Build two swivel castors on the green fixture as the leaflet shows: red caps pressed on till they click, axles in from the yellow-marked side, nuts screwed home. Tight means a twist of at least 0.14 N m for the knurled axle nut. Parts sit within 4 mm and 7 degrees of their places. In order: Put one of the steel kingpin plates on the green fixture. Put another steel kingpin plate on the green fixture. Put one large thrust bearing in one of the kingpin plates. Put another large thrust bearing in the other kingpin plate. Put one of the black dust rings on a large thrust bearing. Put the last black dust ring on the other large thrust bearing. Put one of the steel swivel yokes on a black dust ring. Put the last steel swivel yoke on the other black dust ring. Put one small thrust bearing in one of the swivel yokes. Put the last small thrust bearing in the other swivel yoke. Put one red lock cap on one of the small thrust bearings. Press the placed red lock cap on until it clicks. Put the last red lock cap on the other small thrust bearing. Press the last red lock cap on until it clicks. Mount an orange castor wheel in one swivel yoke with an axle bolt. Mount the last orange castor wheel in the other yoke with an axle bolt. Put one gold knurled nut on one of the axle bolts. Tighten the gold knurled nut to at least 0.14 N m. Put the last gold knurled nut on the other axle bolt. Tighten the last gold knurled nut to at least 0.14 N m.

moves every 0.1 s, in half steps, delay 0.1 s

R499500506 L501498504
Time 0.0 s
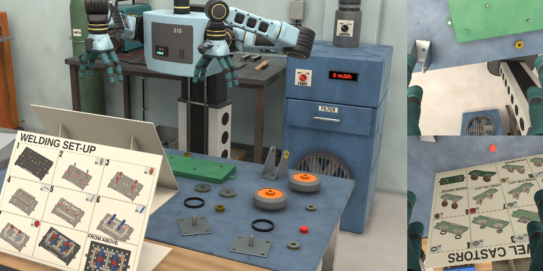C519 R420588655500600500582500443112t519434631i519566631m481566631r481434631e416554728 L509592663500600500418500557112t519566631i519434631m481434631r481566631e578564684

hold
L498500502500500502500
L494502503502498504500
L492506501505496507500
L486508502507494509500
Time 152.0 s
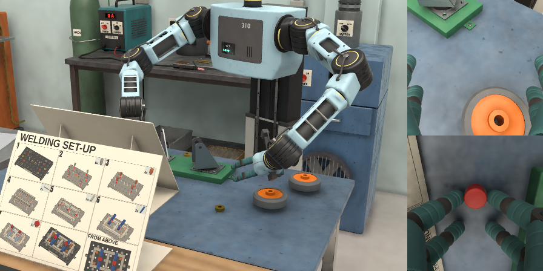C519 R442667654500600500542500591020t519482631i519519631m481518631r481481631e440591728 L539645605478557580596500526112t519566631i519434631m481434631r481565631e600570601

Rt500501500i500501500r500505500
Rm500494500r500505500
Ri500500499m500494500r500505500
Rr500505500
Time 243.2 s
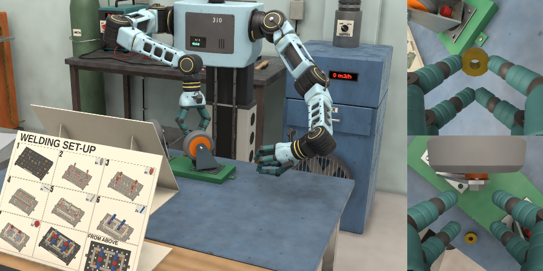C519 R492637669505599484405499468032t518476631i519524631m481524631r481476631e426560715 L544652631427551546568563538021t518518631i519481631m481494627r481506627e590598678

L469504528578454508500
L467504526578456508500
L471504524574462509500
L472504522567466508500
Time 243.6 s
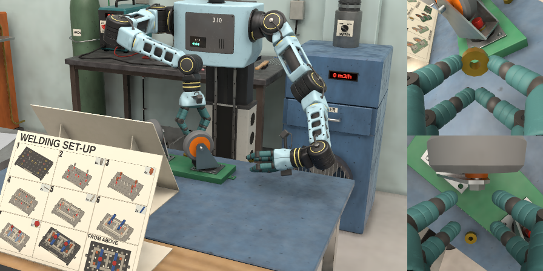C519 R492637669505599484405499468032t518476631i519524631m481524631r481476631e426560715 L539652635413528541549539578021t518518631i519481631m481494627r481506627e587602681

L478502517553474507500
L484500514539482507500
L491500509523490503500
hold
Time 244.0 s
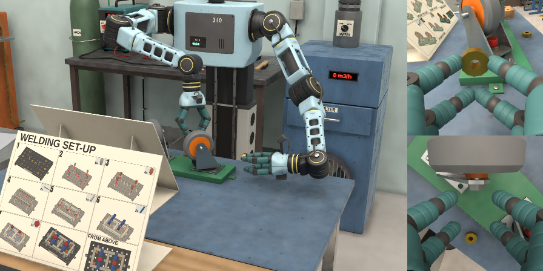C519 R492637669505599484405499468032t518476631i519524631m481524631r481476631e426560715 L535653637406511533534511593021t518518631i519481631m481494627r481506627e587606685

hold
Lt501488496i499518493
hold
Li499518493
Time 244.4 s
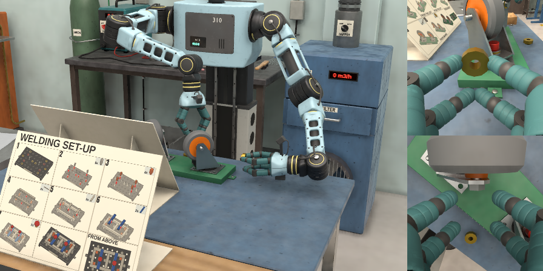C519 R492637669505599484405499468032t518476631i519524631m481524631r481476631e426560715 L534653638405509531532507595021t518518631i519481631m481494627r481506627e586607686

Li499518493
Li499518493
L499496504i499518493
Li499518493
Li499518493
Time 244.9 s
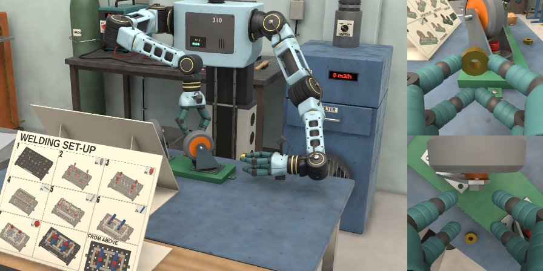C519 R492637669505599484405499468032t518476631i519524631m481524631r481476631e426560715 L534653638405509531532507595021t519518631i519481631m481494627r481506627e587607686

L499496504i499518493
Li499518493
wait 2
R498504502
R498512502
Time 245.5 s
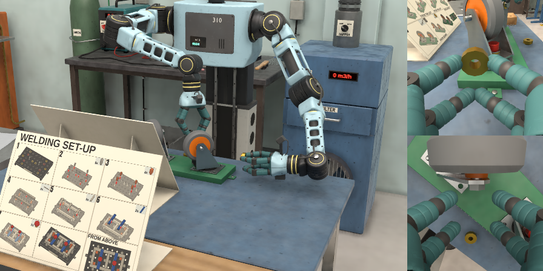C519 R492637669505599484405499468032t518476631i519524631m481524631r481476631e426560715 L534653638405509531532507595021t519518631i519481631m481494627r481506627e587607686

R500522500500502498500
R500526500
R500526498
R500524498
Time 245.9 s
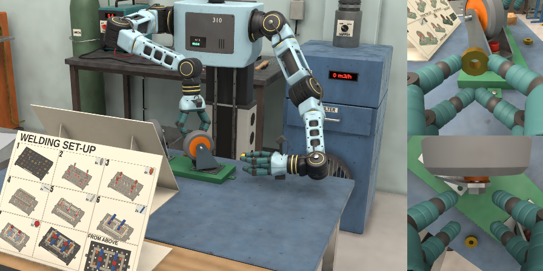C519 R492640669505599484405500469032t518476631i519524631m481524631r481476631e426562715 L534653638405509531532507595021t519518631i519481631m481494627r481506627e587607686

R500518498
R500512500t500505500i500496500m500495500r500505500
R500508500
Rt500505500
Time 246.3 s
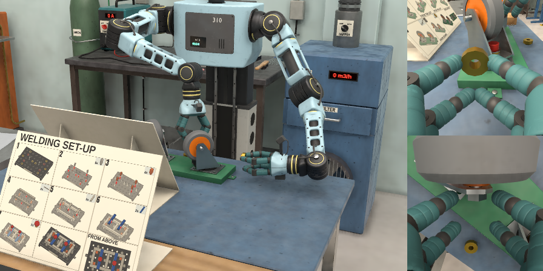C519 R492643668505599484405500469029t518478631i519523631m481522631r481478631e427564714 L534653638405509531532507595021t519518631i519481631m481494627r481506627e587607686

R498504502t500505500i500496500m500495500r500504500
R498502502t500505500i500496500m500495500r500504500
Rt500505500i500496500r500504500
Rt500505500i500496500m500495500r500504500
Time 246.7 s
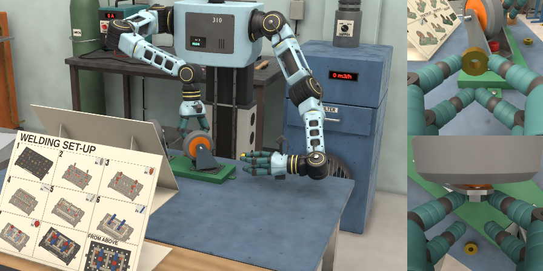C519 R492644668505598484405500469019t518484631i519519631m481517631r481483631e427564714 L534653638405509531532507595021t519518631i519481631m481494627r481506627e587607686

Rt500506500i500496500m500495500r500504500
Rt500500499i500501500r500504500
Rm500495500r500504500
Rt500499499m500495500r500504500
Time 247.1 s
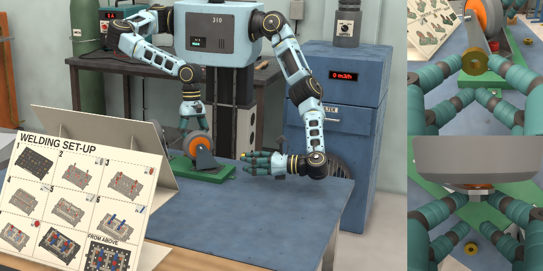C519 R492644668505598483405500469017t518486631i519519631m481512631r481487631e427564714 L534653638405509531532507595021t519518631i519481631m481494627r481506627e587607686

Rm500495500r500504500
Rt500499500i500499500m500495500r500504500
Rt500501500i500498500m500499500r500501500
Rt500508497i500486495m500489494r500511495
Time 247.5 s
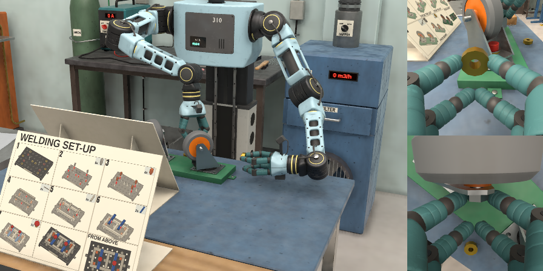C519 R492644668505598484405500469018t518485631i519519631m481507631r481491631e427564714 L534653638405509531532507595021t519518631i519481631m481494627r481506627e587607686

Rt500513495i500480492m500483490r500517491
Rm500484491
Ri500483493
R498498502500498500500
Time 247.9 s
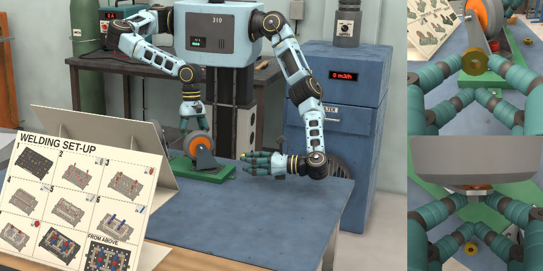C519 R492644668505598484405500469013t518487630i519516630m481504629r481493630e427564714 L534653638405509531532507595021t519518631i519481631m481494627r481506627e587607686

R498498500500494500500
R496498497500488500500
R493498493500480500500
R491498489500474500500
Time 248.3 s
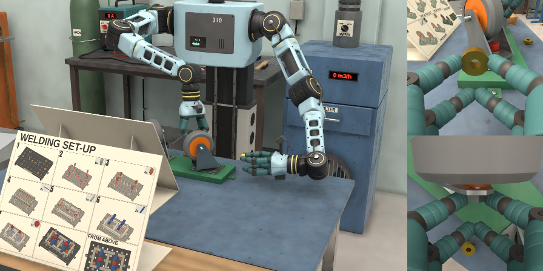C519 R492644667506599484406500465013t518487630i519516630m481504629r481493630e427564714 L534653638405509531532507595021t519518631i519481631m481494627r481506627e587607686

R490498485500466500500
R490498483498460500500
R490498481498454500500
R489498479498452500500
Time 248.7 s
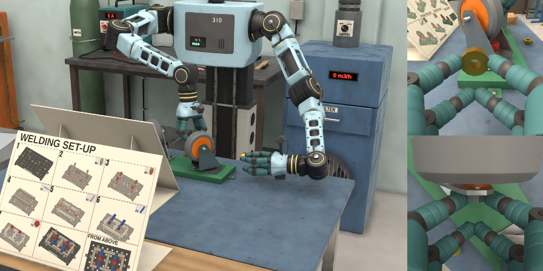C519 R490644665509599485415500448013t518487630i519516630m481504629r481493630e427564715 L534653638405509531532507595021t519518631i519481631m481494627r481506627e587607686

R491498477500452500500
R493498477500452500500 L499498504
R495498476500452498500 L495498505
R497500478498452498500 L489498505e493508505
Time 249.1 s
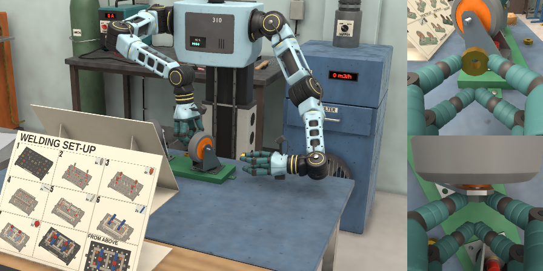C519 R489644660512599489433500426013t518487630i519516630m481504629r481493630e427565715 L534653638405509531532507595021t519518631i519481631m481494627r481506627e587607686

R499500478498452498500 L481496508e493510509
R499500480498456500500 L473496513
R502498484498462500500t500513494i500480491m500482490r500518490 L468498516
R502498488498470500500t500516493i500476489m500479487r500522487 L464498517500500502500
